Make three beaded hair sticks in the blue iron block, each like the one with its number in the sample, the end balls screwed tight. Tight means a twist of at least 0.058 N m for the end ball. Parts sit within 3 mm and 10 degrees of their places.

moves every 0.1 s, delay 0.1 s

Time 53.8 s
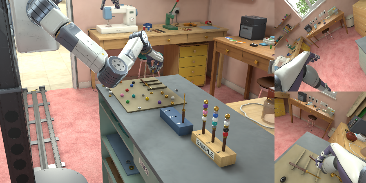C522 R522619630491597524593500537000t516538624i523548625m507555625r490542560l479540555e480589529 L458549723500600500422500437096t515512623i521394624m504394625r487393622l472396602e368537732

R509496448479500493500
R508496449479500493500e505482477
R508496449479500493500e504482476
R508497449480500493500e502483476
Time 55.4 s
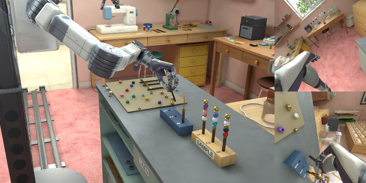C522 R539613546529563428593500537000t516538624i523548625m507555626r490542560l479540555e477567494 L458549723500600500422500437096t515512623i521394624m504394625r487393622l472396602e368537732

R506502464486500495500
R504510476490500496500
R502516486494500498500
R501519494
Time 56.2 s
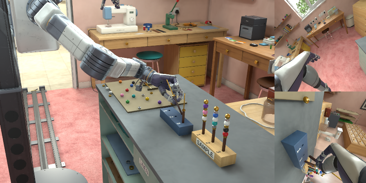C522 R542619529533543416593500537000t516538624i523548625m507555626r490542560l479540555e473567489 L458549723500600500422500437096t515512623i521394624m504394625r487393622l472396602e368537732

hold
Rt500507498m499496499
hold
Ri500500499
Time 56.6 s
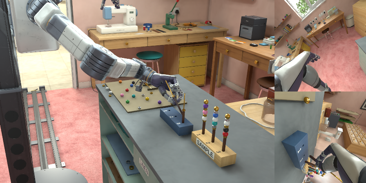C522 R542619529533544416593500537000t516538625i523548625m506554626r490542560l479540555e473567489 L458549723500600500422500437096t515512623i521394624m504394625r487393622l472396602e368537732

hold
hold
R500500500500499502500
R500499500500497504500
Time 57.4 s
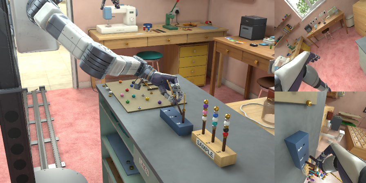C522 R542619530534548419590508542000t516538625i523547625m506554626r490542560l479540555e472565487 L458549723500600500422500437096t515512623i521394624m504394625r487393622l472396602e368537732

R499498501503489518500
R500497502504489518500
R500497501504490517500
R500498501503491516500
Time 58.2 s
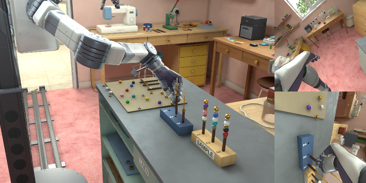C522 R542618531530564430569537563000t516538625i523547625m506554626r490542560l479540555e470555481 L458549723500600500422500437096t515512623i521394624m504394625r487393622l472396602e368537732

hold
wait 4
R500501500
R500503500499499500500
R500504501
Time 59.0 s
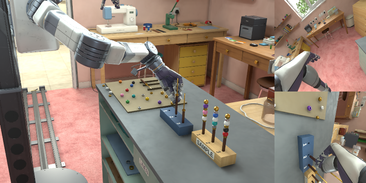C522 R542618531529566431567537564000t516538625i523547625m506554626r490542560l479540555e470555481 L458549723500600500422500437096t515512623i521394624m504394625r487393622l472396602e368537732

R499505501
R499505500500499500500
R500505500
R500504500
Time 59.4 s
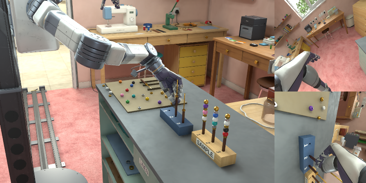C522 R541620531530565430566538564000t516538625i523547625m506554626r490542560l479540555e470556481 L458549723500600500422500437096t515512623i521394624m504394625r487393622l472396602e368537732

R500504500e502498501
R500505500
R501505499
R500506500
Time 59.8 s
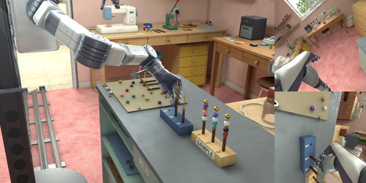C522 R541622531530565431566538565000t516538625i523547625m506554626r490542560l479540555e471556482 L458549723500600500422500437096t515512623i521394624m504394625r487393622l472396602e368537732

R500506500
R500506500
R500506500
R500506500
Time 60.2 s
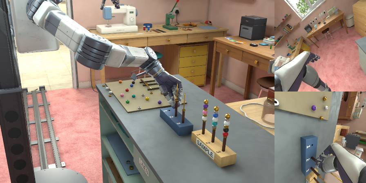C522 R542624531530565431566538565000t516538625i523547625m506554626r490542560l479540555e471556482 L458549723500600500422500437096t515512623i521394624m504394625r487393622l472396602e368537732

R500506500
R500506500
R500506500
R500506500
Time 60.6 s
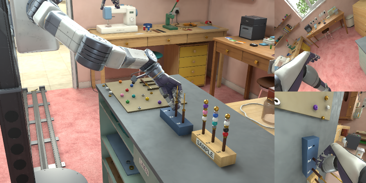C522 R542626531530565431566538565000t516538625i523547625m506554626r490542560l479540555e471557482 L458549723500600500422500437096t515512623i521394624m504394625r487393622l472396602e368537732

R500505500
R500504500t500504499m500498499
Rt499500500m500499500
Rt500498500i500502501m500502500
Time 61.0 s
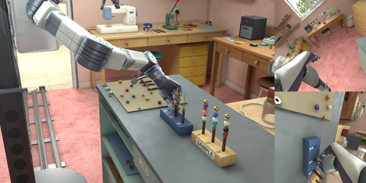C522 R542628531530565431566538565000t515538625i523547625m506554626r490542560l479540555e471558483 L458549723500600500422500437096t515512623i521394624m504394625r487393622l472396602e368537732

Rt500496500i501506502m500505500
Rt500491499i501514501m500511499r500499502l500500501
Ri500512500m500510499r500500502l500499502
Rt500495500i500513500r500500502l500499504
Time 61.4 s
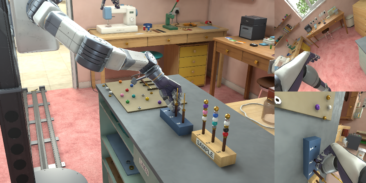C522 R542629531530565431566538565007t515533625i523552626m506559626r490541560l479540555e471558483 L458549723500600500422500437096t515512623i521394624m504394625r487393622l472396602e368537732

Ri500508500r500500502
Ri501505500r500500502
Rr500500502l501500501
Rr500500502l501500501
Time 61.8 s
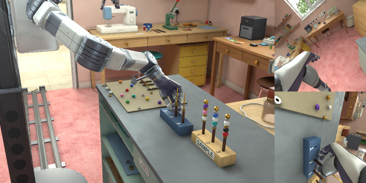C522 R542629531530565431566538565022t515528625i524565625m506566625r490541563l478539559e471558483 L458549723500600500422500437096t515512623i521394624m504394625r487393622l472396602e368537732

Rm500499500
hold
Rr500499501
hold
R499500501
R498498506
R495494514
R490488527501501501500
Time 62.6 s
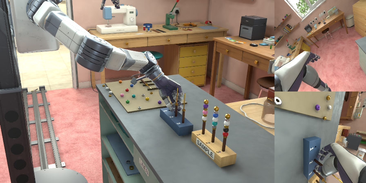C522 R541628531530565431566538565022t515528625i524565625m506565625r490540566l479539559e471558483 L458549723500600500422500437096t515512623i521394624m504394625r487393622l472396602e368537732

R486485538503501501500
R485487549508504502500
R486491553513507503500
R487495555517509505500e516512524
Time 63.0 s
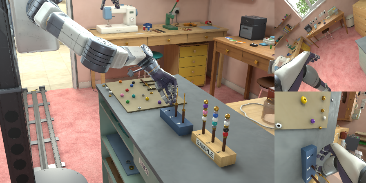C522 R537624542529567432566537565022t515528625i524565625m506565625r490540566l479539559e475561488 L458549723500600500422500437096t515512623i521394624m504394625r487393622l472396602e368537732

R487497554518509505500
R488498554519509505500
R488498554519509505500
R488498554520509505500
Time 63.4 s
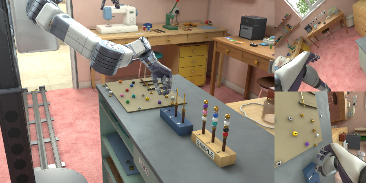C522 R530623565516584448572526564022t515528625i524565625m506565625r490540566l479539559e480566497 L458549723500600500422500437096t515512623i521394624m504394625r487393622l472396602e368537732

R487499554520509506500
R487499553520510506500
R488499553519510505500e505516524
R488499554519510505500e504516525
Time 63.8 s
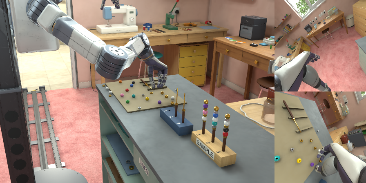C522 R525623586504595469578516560022t515528625i524565625m506565625r490540566l479539559e482573506 L458549723500600500422500437096t515512623i521394624m504394625r487393622l472396602e368537732

R488499553519509505500e502517526
R487500553520509505500e499519526
R487500553520509505500
R487500553520509505500
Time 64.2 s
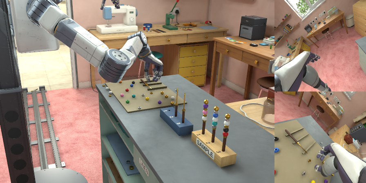C522 R519623607494600494585508553022t515528625i524565625m506565625r490540566l479539559e483579516 L458549723500600500422500437096t515512623i521394624m504394625r487393622l472396602e368537732

R487500553519509505500
R488501551519509504500
R488504546517508504500
R491512536513507503500
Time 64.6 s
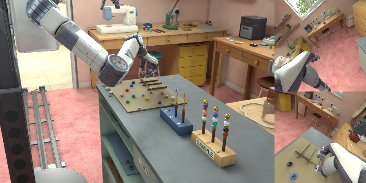C522 R514623628488597520590502543022t515528625i524565625m506565625r490540566l479539559e480588527 L458549723500600500422500437096t515512623i521394624m504394625r487393622l472396602e368537732

R494519525509505502500
R497523514505503501500e491511507
R499520506503501500500
R499512502
